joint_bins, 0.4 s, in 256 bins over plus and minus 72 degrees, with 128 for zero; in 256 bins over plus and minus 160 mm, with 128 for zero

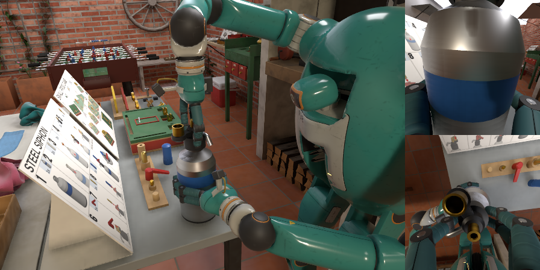R joints 113 37 -87 87 108 -83 163, 462 -3 225, 0 0 -100, -2 -100 0, 43, tips 0 -30 145, 12 30 146, -12 30 146. L joints 24 20 -22 93 -75 44 -168, 465 -27 96, 31 -95 0, -95 -31 0, 74, tips 0 46 145, 12 -45 146, -12 -45 146. Torso joints 478. Base. Camera 592 561 501, -23 -87 -43, -96 28 -4

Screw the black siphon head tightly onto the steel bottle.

128 128 128 128 128 128 133 92 128 108 134 128 144 132 128 144 132 128 128 128 128 128 128 128 118 128 128 128 128 128 128 128 128 128 128 128 128 128
